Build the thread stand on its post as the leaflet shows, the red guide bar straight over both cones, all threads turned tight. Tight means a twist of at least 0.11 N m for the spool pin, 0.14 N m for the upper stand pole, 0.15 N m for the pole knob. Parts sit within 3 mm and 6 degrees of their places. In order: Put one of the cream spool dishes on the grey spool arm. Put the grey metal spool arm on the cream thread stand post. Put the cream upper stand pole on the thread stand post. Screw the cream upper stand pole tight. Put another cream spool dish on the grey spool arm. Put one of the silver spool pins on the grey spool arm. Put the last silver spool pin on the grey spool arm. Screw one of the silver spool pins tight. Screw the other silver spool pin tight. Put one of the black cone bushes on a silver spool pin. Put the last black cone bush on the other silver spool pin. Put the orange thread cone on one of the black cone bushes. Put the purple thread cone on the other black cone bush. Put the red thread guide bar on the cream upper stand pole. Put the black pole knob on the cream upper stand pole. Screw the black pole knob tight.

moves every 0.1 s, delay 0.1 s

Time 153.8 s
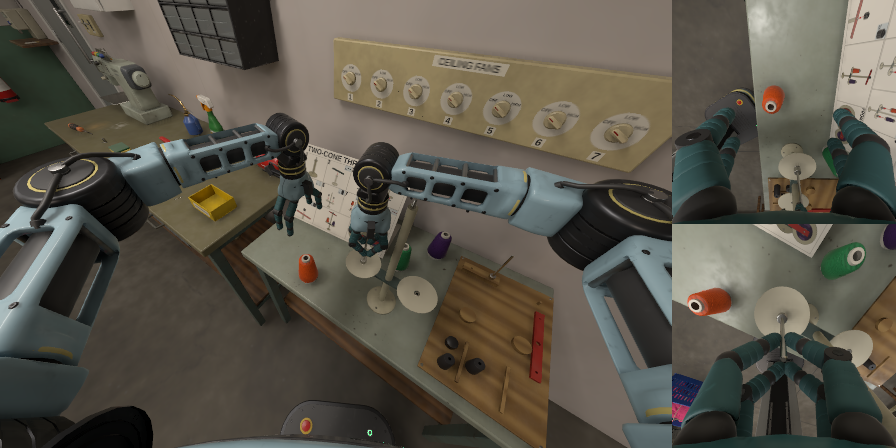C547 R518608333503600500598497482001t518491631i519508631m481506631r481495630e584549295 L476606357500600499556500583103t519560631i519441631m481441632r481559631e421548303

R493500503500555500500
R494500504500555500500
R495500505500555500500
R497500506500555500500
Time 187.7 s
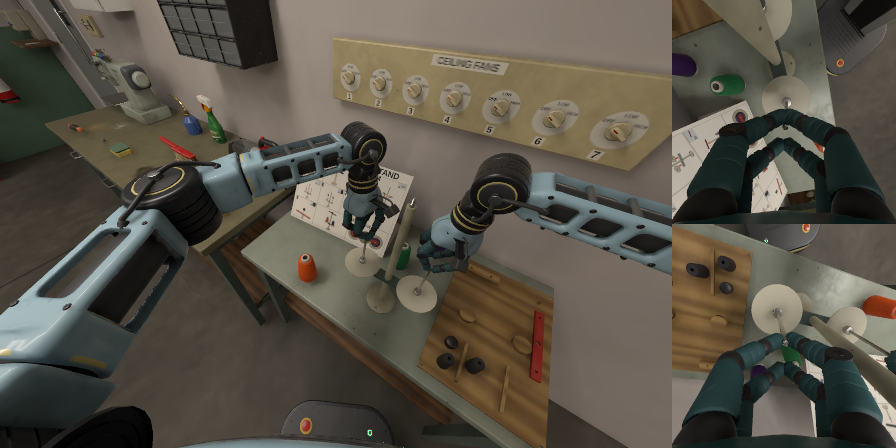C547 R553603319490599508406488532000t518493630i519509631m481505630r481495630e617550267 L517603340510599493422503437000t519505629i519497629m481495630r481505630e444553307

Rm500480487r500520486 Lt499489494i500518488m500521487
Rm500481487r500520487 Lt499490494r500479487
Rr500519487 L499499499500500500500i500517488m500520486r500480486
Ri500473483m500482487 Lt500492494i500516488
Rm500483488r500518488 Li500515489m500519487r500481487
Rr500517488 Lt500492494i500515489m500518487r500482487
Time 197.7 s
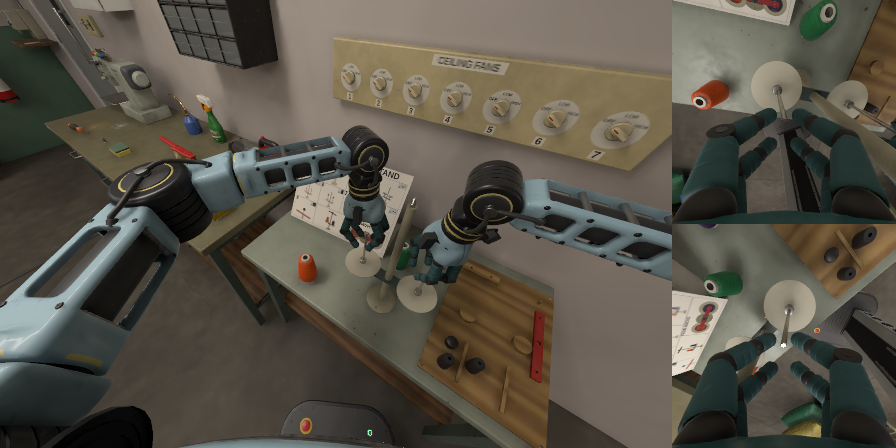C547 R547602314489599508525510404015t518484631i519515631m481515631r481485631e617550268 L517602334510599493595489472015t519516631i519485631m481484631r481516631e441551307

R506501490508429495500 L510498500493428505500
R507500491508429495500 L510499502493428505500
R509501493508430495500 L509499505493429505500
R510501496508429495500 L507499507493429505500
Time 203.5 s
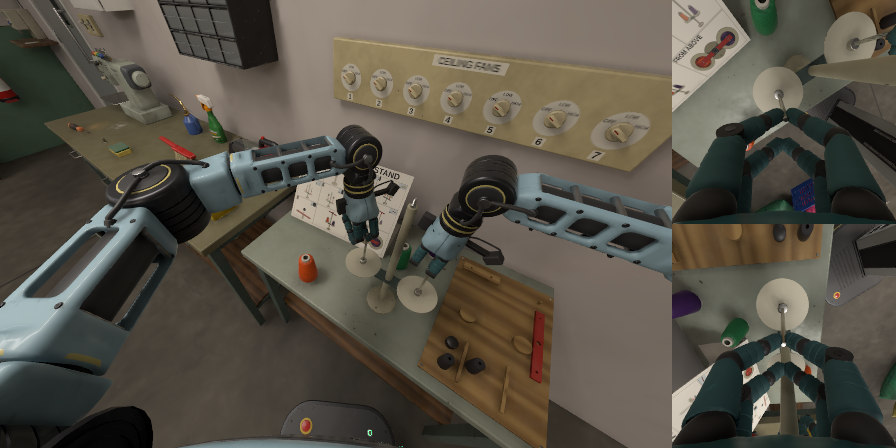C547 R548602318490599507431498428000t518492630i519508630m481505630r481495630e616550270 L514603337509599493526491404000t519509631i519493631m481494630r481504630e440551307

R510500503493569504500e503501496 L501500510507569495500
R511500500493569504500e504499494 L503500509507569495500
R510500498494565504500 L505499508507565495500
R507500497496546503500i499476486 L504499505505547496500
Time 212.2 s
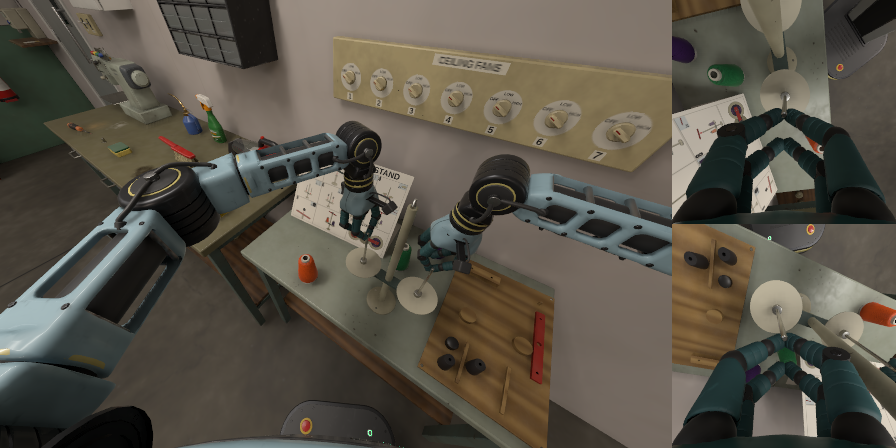C547 R553603319490599508405488528000t518496629i519505630m481506630r481495630e618550266 L515604342510599493426503433000t518507631i519493631m481494630r481505630e443553306

L501499496
hold
hold
R499499498500500500500 L499499497
hold
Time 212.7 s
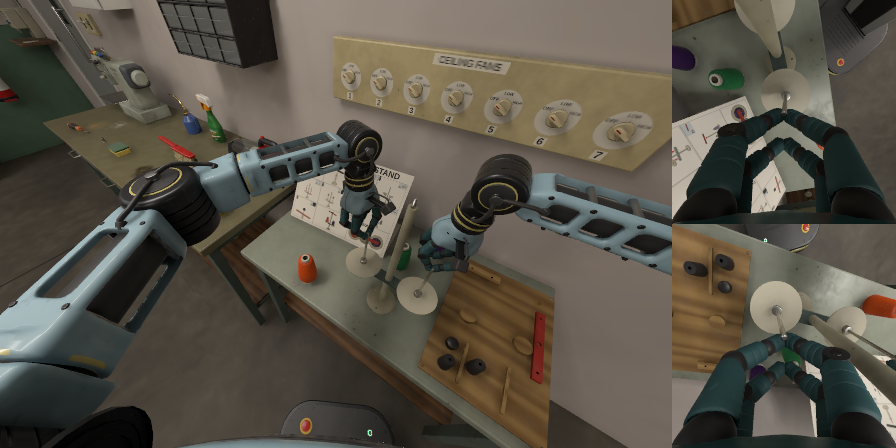C548 R553603319490599507406488532000t518496629i519505630m481506630r481495630e618550266 L515604342510599493423503436000t518507631i519493631m481494630r481505630e443553306

R499499497
hold
Lt501491496i500516491m500516492r500485492
hold
Rt501508496i500487492r500515491 Lt501492496m500515492
Rt501502498i500493495m500492495r500508494 Lt501498498i500509494m500508495r500492495
Rt501490501i500507500m500505499r500494499 Lt501511501i500494499m500494499r500506499
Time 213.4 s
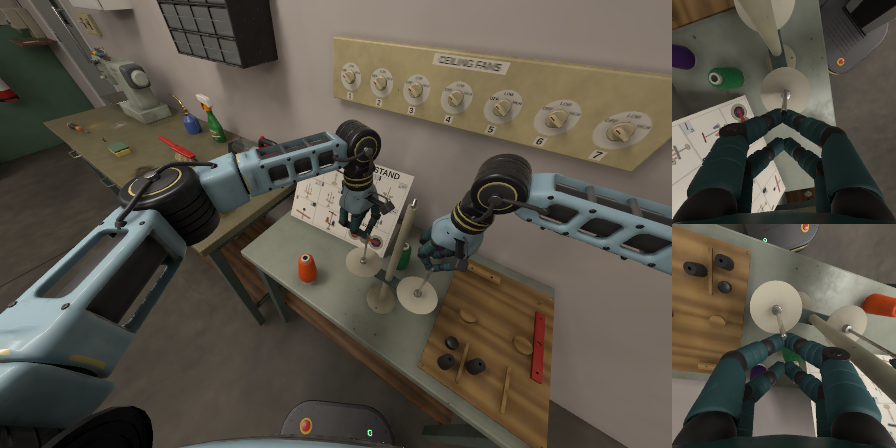C547 R553603319490599507406488533000t518496629i519505630m481506630r481495630e618550266 L515604342510599493424503436000t518503630i519495631m481494630r481505630e443553306

Rt500481502i500519502m500516501r500483501 Lt501520502i500482501m500484501r500517501
Rt500479502i500522503m500517502r500482502 Lt500521501i500479501m500483501r500518501
Rt500486501i500517502 Lt500514501i500482501
Rt500495500i500507500r500493500 Lt500505500i500492500r500506500
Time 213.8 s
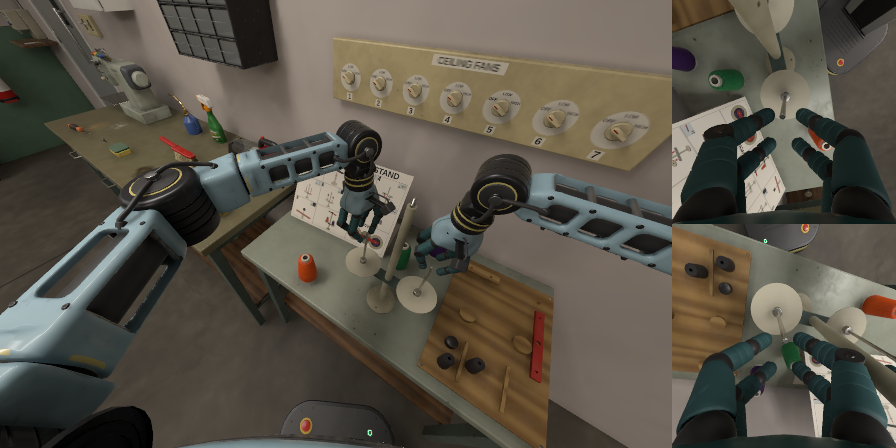C547 R553603320490599508406488533027t518477631i519521631m481519631r481481631e618550267 L515603342510599493423504436027t519522631i519480631m481481631r481519631e443553307

R499500501t500501500i500501500m500502500 Lt500500501i500499500
Lt500498500
Li500502500m500501500
R499499498501498499500t500501500i500499500r500501500 L499499498500498500500i500502500m500501500
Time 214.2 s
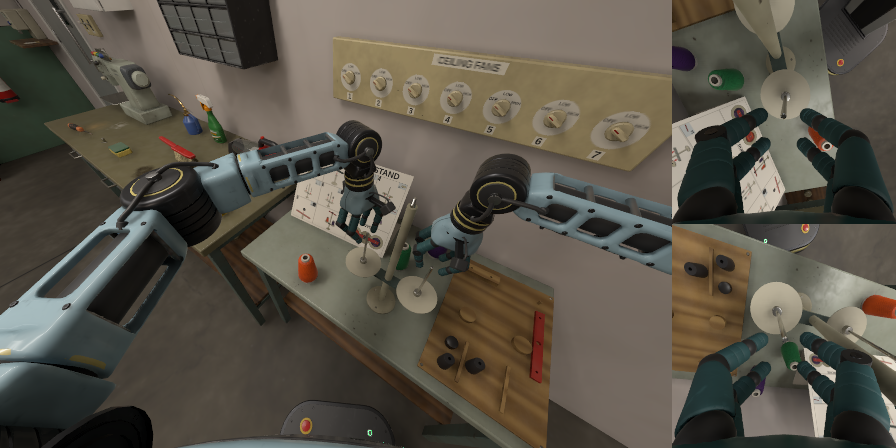C547 R553603320490599507406488532032t518476631i519524631m481523631r481477631e618550267 L515604342510599493424503436033t519524631i519476631m481477631r481523631e443553307

R496498497508484495500i500499500 L498499496498483501500t500499500
R492496496517467491500 L496499493497464503500
R490495494525454490500t500501500i500498500m500499500 L495499490495449504500t500499500i500501500r500499500
R491497493529451492500 L495499489495442504500
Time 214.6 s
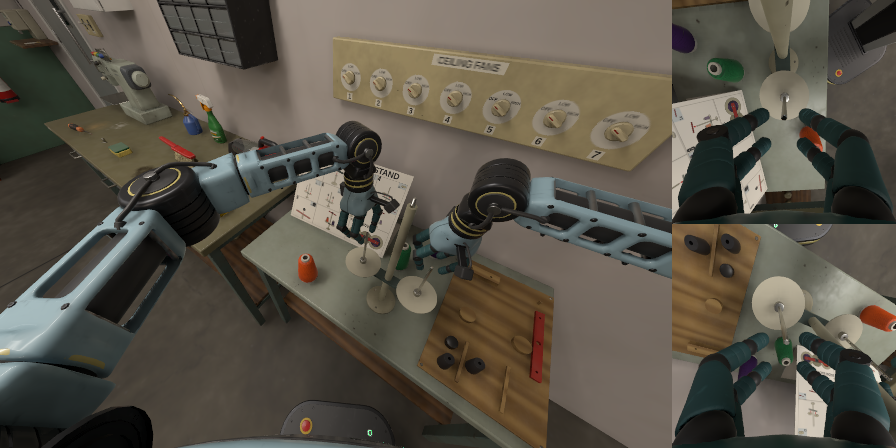C547 R552603319493598517401491509030t518477631i519523631m481523631r481478631e618550266 L515604341510599493442500419030t519523631i519477631m481478631r481523631e443553307

R495509493531461496500 L496499489494441504500
R498524493530475501500 L498499489494441504500
R499539494526488505500 L500499489494441504500
R499546494520495506500 L502499490494440504500
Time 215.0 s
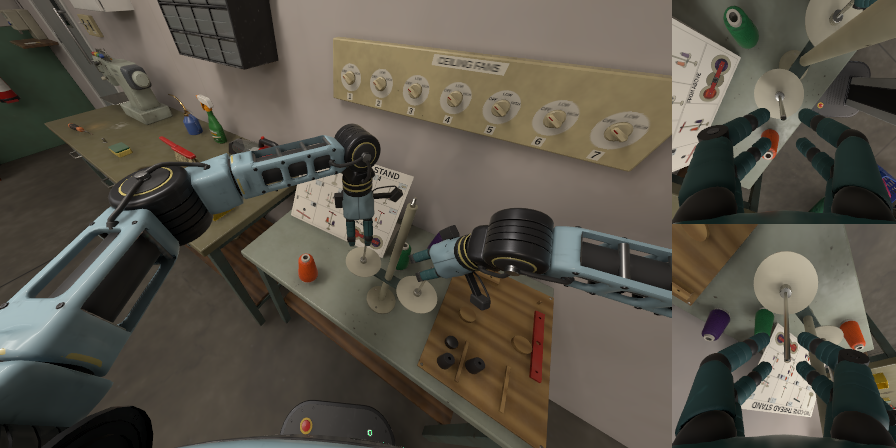C547 R550607319484587546406501465028t518478631i519522631m481522631r481478631e624553256 L514603338510599493507493401029t519523631i519478631m481478631r481522631e440553307

R499544494512498505500 L503499491494440504500
R499536495 L504498492494441504500
R499523497 L505498493493442507500
R499512498 L506497494490443509500
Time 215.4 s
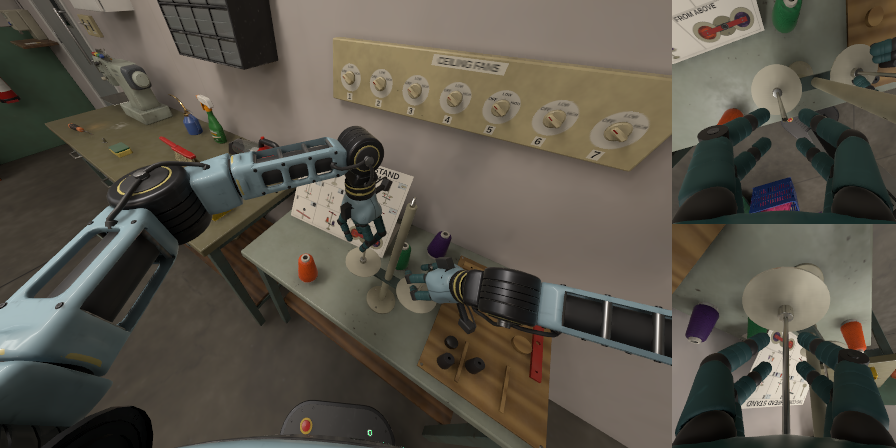C547 R550620318478579557407501462028t518478631i519522631m481522631r481478631e626559248 L516603335510599493570488430029t519522631i519478631m481478631r481522631e440552307

L508497496487444511500
L508496498484444511500
L508497500482445508500
L506497502482444505500
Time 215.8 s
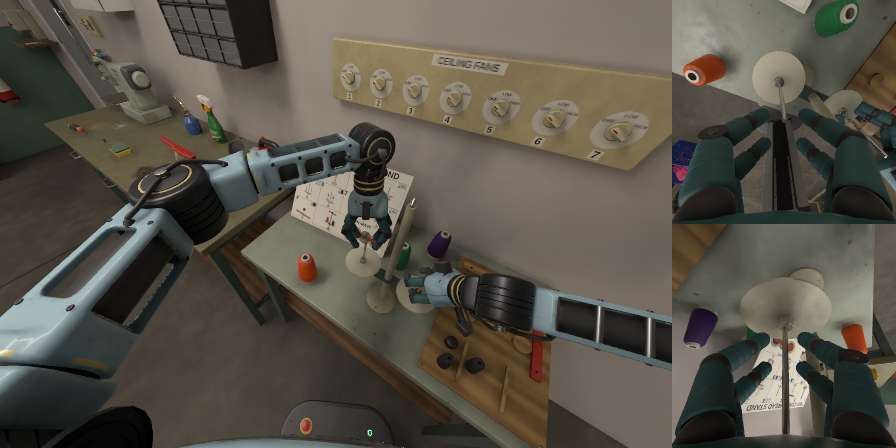C547 R550622317477579557407500463028t518478631i519522631m481522631r481478631e626560248 L518602334506598482599493491029t519522631i519478631m481478631r481522631e447552307

L505498503482444501500
L503499504483446498500
L501512504481460493500
L499527504479477489500
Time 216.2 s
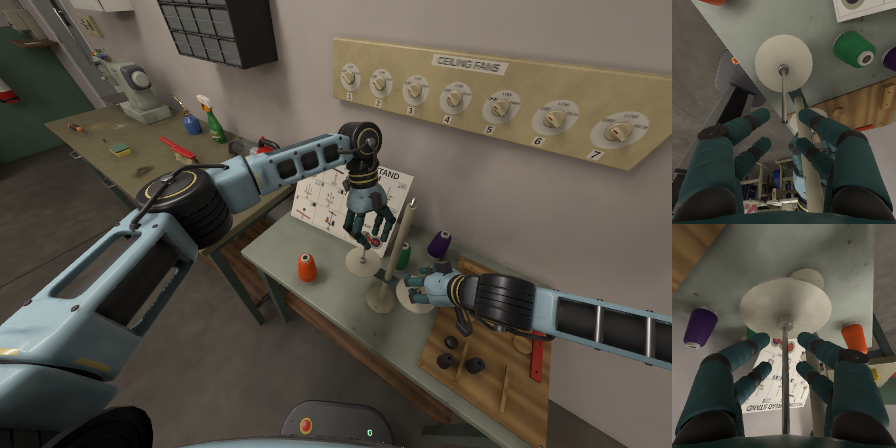C547 R550622317477579557407500463028t518478631i519522631m481522631r481478631e626560248 L521602335521593469584499554029t519522631i519478631m481478631r481522631e448554307

L498541503481490487500
L498547502486497489500
L499543500492499492500
L499534499
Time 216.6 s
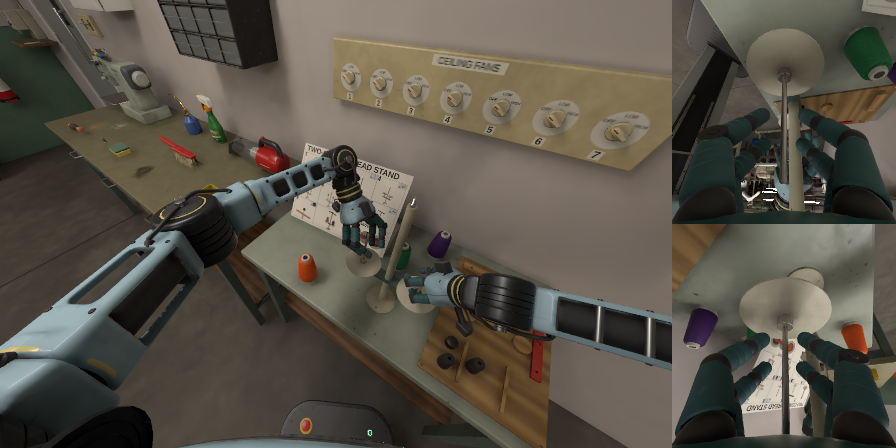C547 R550622317478579557407500463028t518478631i519522631m481522631r481478631e626560248 L521615336538580454576501565029t519522631i519478631m481478631r481522631e446565306

L499520498
R499499499
hold
hold
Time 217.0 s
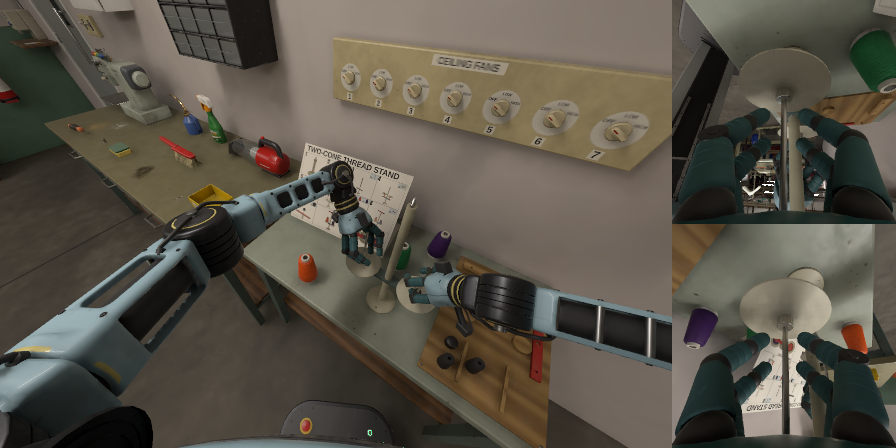C547 R550622317478579557407500463028t518478631i519522631m481522631r481478631e626560248 L521622336540579453576500565029t519522631i519478631m481478631r481522631e448569305

L499500499
hold
R499500499500494500500t500501500 L499500499500494500500t500499500i500501500m500501500
R498502498500481500500 L499501499500481500500
R498503497500469500500 L499503499500469500500
R497503497501462500500 L499503500500462500500
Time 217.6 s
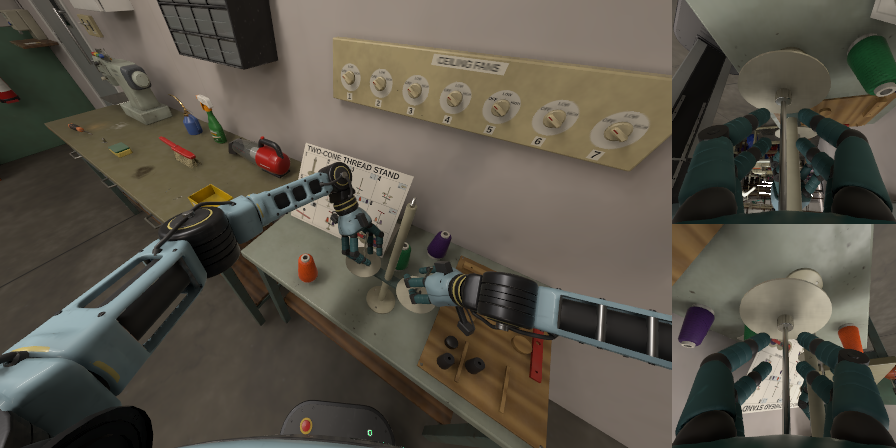C547 R549623317473579555410500456027t518478631i519522631m481522631r481478631e626559247 L521623336543579456571500570028t519522631i519478631m481478631r481522631e445570305

R498503497501460501500e502493495 L499503500500460500500
R498503498501460501500 L499503500500459499500
R499502498501460501500 L499504500500459499500
R498503498500459501500 L499504500500459499500
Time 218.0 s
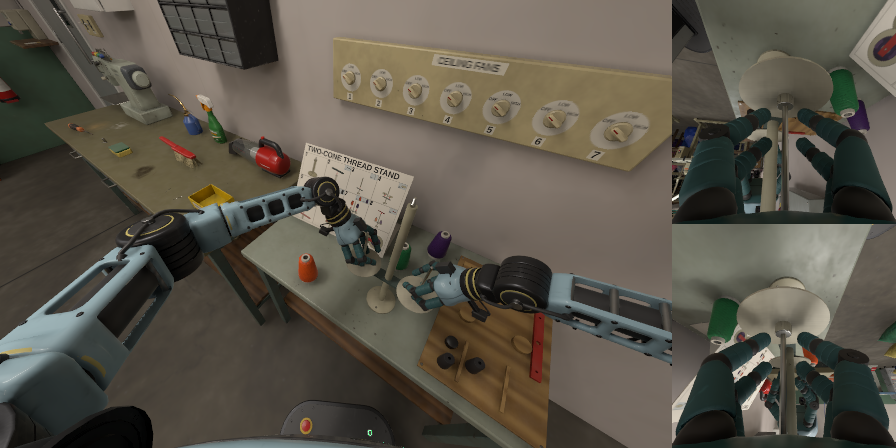C547 R549624316452579538439501421027t518479631i519522631m481522631r481478631e627557244 L522624337557580481532500595027t519521631i519479631m481479631r481522631e429572303

R497502497500459501500 L499503500500460499500
R497502496500461502500 L499503500500462499500
R498502496500468502500 L499503499499468498500e493492500
R499503497500480501500 L499503499499480499500
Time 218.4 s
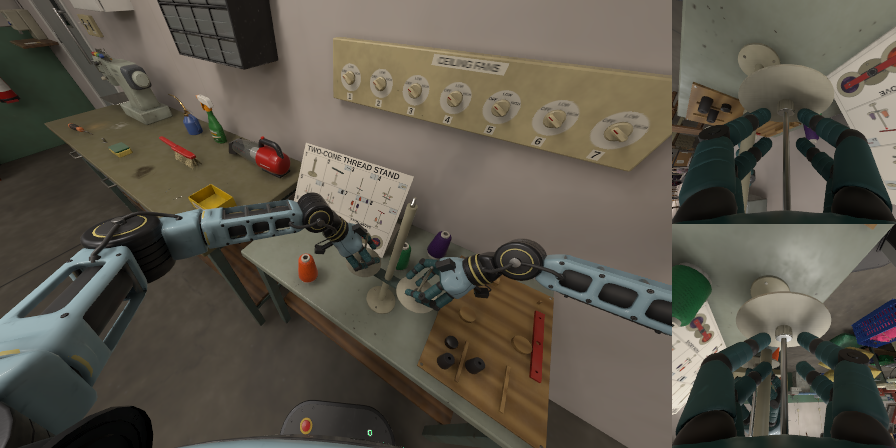C547 R548626315440579512481500402027t518479631i519522631m481522631r481478631e625558250 L522626338560579510485499599027t519521631i519479631m481479631r481522631e420570301

R499503498 L499503499
hold
hold
hold
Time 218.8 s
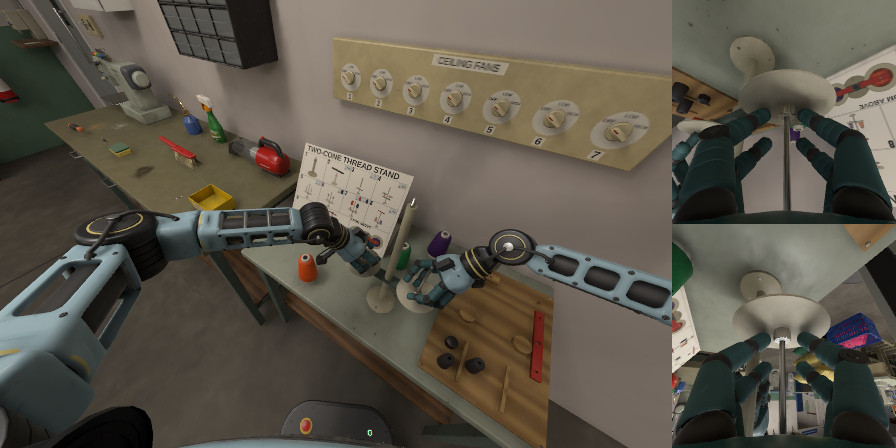C547 R548626314438578501499500400027t518479631i519521631m481522631r481478631e624559254 L522627339558579519468500595027t518521631i519479631m481479631r481522631e419569301

R498501500t500505500i500495500m500495500r500504500 L499501501t500495500i500505500m500504500r500496500
Ri500496500m500496500e499497504 L500501502i500504500
R498501501t500511496i500483494m500484494r500516495 Lt500489497i500516495m500515495r500485495
Rt500520491i500469485m500470485r500530486 Lt500480491i500530485m500529486r500471486
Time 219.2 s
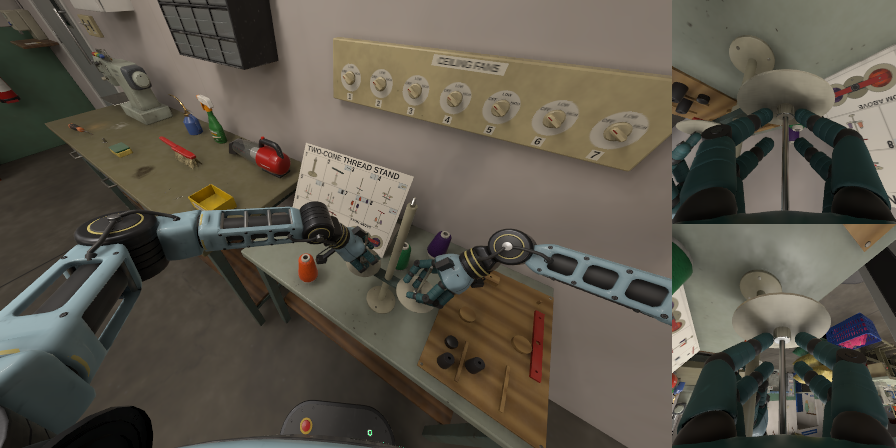C547 R548626314438578501499500400021t518482631i519519631m481518631r481481631e624558255 L522627340558579519468500595021t518518631i519481631m481482631r481519631e419569302

Rt500525487i500463478m500464478r500536479 Lt500475486i500537477m500536478r500464478
Rt500522489i500467480m500474484r500526484 Lt500478488i500533479m500526483r500473483
Rt500523488i500466479m500477485 Lt500480490i500531482m500520488r500480488
Lt500486494i500523489m500512494r500488494
Rt501520491i500470483m500480488r500520488 Lt500491498i500515495m500505499r500495499
Rt501515494i500477489m500487493r500514493 Li500515494
Rt500509497i500485494m500495498r500505498 Lt500491497m500506498
R500500499501501500500 L499500499501501500500t500488495i500519491m500510495r500490495
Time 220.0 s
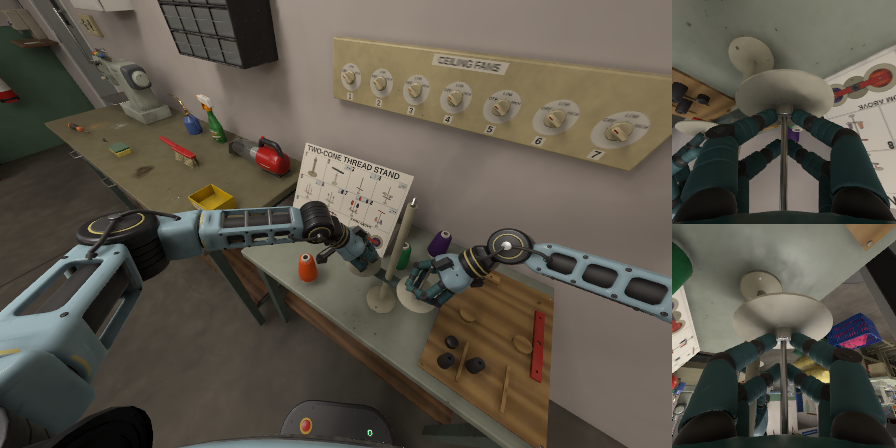C547 R548626315438579501499500400012t519486629i519514630m481505626r481494627e624558255 L522627340558579519468500595012t518514630i519486630m481494627r481506627e420569301

R500500499501507500500t500512495i500481491m500491495r500510495 L499500499500507500500t500485493i500523488m500514492r500486492
R499500500500514500500t500515494i500477489m500487493r500514493 L500500499500514500500t500483492i500527486m500517490r500483490
R499500500500519500500t500518492i500474486m500483490r500517490 L500500499500519500500t500481491i500530483m500520488r500480488
R500500500500521500500t500520491i500471484m500481488r500520488 L500500498500521500500t500479489i500533480m500522485r500478485
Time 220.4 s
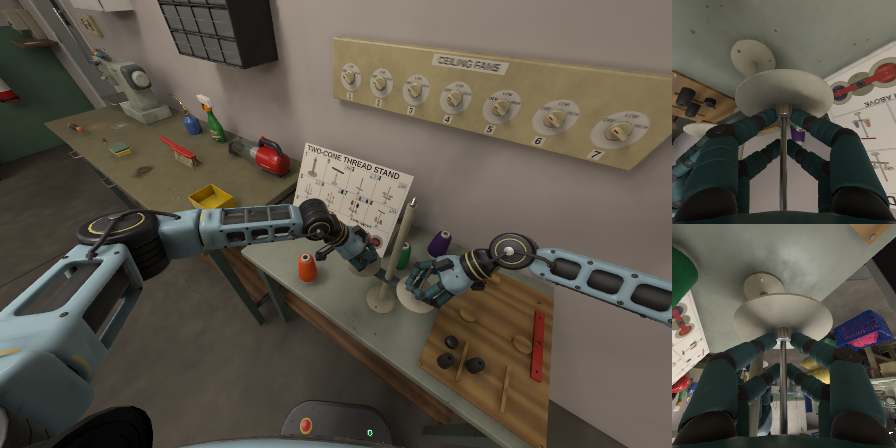C547 R548626315438579507489500401012t518486630i519513630m481505627r481494627e624557254 L522627339560579513478500597012t518514630i519486630m481495627r481506627e420569302

R500500500500522500500t501522489i500468481m500478485r500522485 L499500498500522500500t500478488i500534478m500524483r500476484
R500500501500522500500t501523488i500467479m500477484r500524484 L499500498500522499500
R500500501500522500500 L499500498500522499500t500479489m500523484r500477484
R500500500500522500500 L499500498501522499500
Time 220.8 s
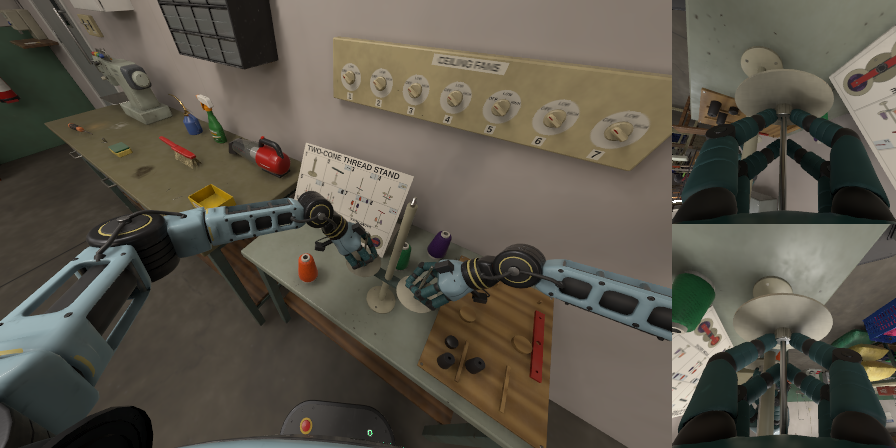C547 R548626316442579522465500406011t518486630i519513629m481504626r481494627e626557249 L522627339561579498503501600011t519513629i519486630m481495627r481505627e422570302

R501501500500522500500 L499500497501523500500
R501501500500522500500 L500500497501523500500
R501501500500522500500 L500500497500522500500
R501501500500523500500 L499500497500522500500
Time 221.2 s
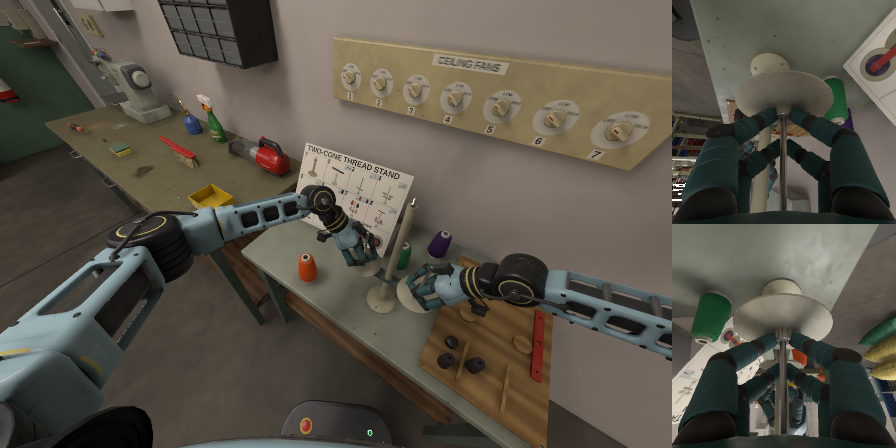C547 R548626316450579536442500418011t518486630i519513629m481504626r481494627e627557246 L522627338559579482529500596011t519513629i519486630m481495627r481505627e427572303

R501501500500523499500 L499500497500522500500
R501500500500522499500 L500500497500521500500
R501500500501515500500 L501500497500515500500
hold
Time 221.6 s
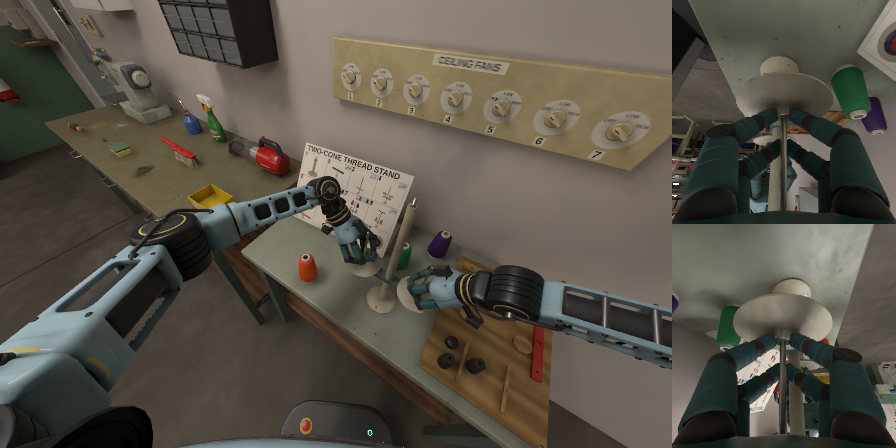C547 R549626316461579547423500436011t517486630i519512629m481504626r481494627e627558245 L521627337553579468551500586010t520512629i519486630m481495627r481505627e435572304

Ri499468481 L501500497t499480490i501535477
R500500500500502500500
hold
hold
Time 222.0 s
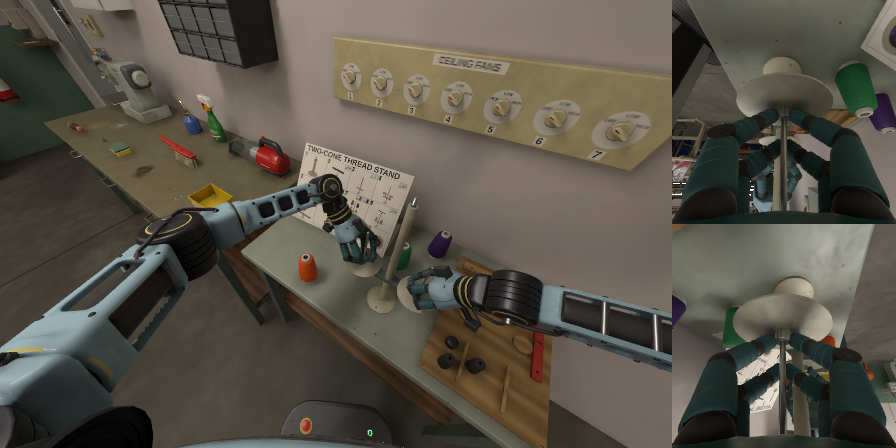C547 R549626317462579549421500439011t517486630i519512629m481504626r481494627e627558245 L521627337551579466555500583010t520512629i519487630m481495627r481505627e437572304

hold
Rt501512495i500483492m500488493r500513493 L502499497t499490496i501519491m500513493r500488493
R500499499t499500500i500499500m500501500r500501500 Lt500501500i500501500m500501500r500501500
R500498499t500498500i500502500m500502500r500498500 L502498497t500502500i500498500m500498500r500502500
Rt500496500i500504500m500504500r500496500 Lt500504500i500496500m500496500r500504500
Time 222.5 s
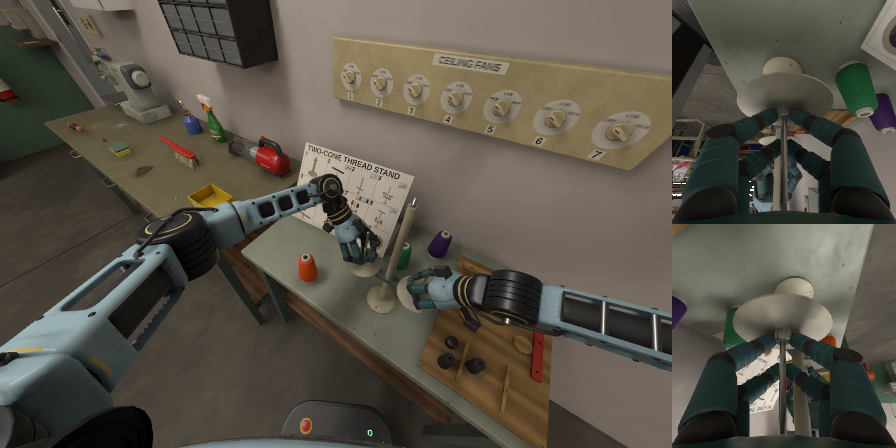C547 R549626317463579549421500439013t517484630i519513629m481506627r481494627e627558245 L521626337551579466555500583013t520514629i519486630m481494627r481507627e437572304

Rt501492500i500509501m500511502r500488502 L501498498t500508501i500491500m500488502r500511502
R500499499t501491501i500511501m500514503r500487503 Lt499511501i500490500m500486502r500513502
Rt501494501i500508501m500514503r500487503 Lt499508502i500492501m500486503r500513503
R499499500m500510502r500491502 Lt499504501m500490502r500509502
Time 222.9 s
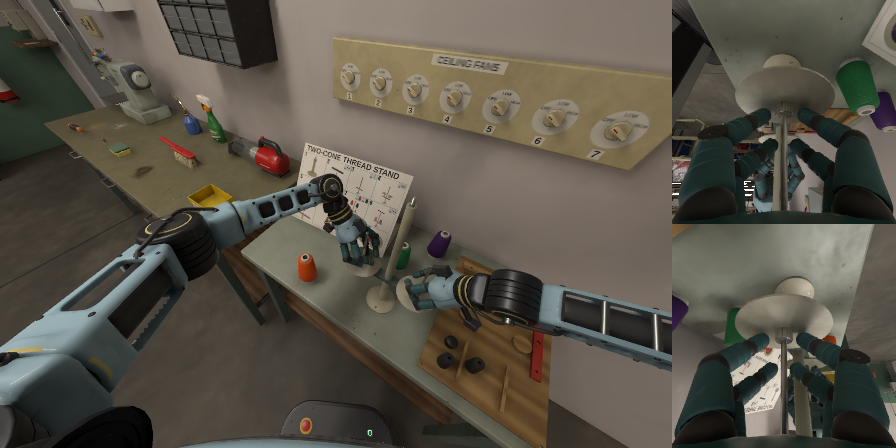C547 R549626317463578549420500440030t518476631i519522630m481516629r481483629e627558245 L521626337551579466555500583030t519523630i519477630m481484629r481517629e437572304

Rm500506502r500494501 Li500499501r500506502
Ri500501501 Lm500496501
Rm500502501
hold
Rm500501500 Lr500501500
